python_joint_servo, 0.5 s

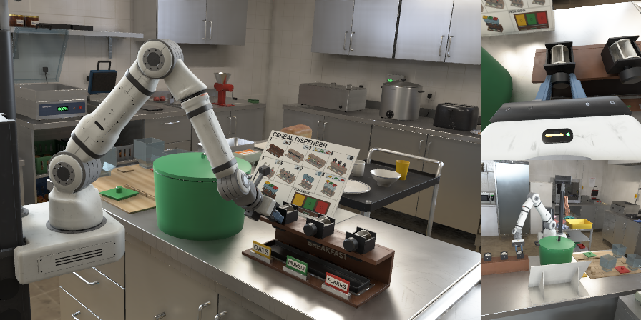R joints 50 33 120 98 45 35, 532 -316 133, 80 13 -59, 16 -99 0, 34. Torso joints 589. Base. Camera -387 -1312 641, 60 76 -25, 79 -61 5
arm.servo_j([0.867, 0.572, 2.087, 1.706, 0.778, 0.608])
arm.gripper.move(0.034)
torso.move(0.589)
base.move(0.000, 0.000, 0.000)

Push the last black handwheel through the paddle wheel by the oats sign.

arm.servo_j([0.863, 0.575, 2.082, 1.709, 0.776, 0.609])
arm.gripper.move(0.045)
